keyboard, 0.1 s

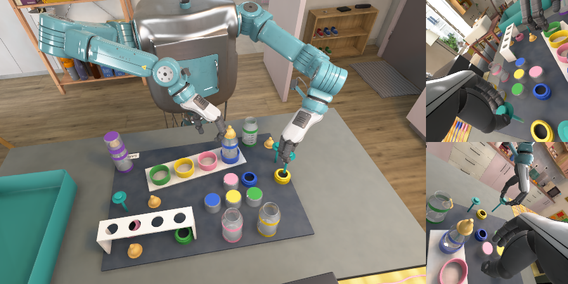R -37 549 564, 0 100 0, 89 0 -45, 42, tips 15 19 124, 21 76 126, 4 75 125. L 188 563 488, 0 100 -1, 66 0 75, 21, tips 15 -27 124, 21 -63 125, 4 -65 125. Base. Camera 734, -3 72 69, 100 5 0

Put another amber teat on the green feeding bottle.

R> a17 f9 s12 L> a9 r9 w21 x15
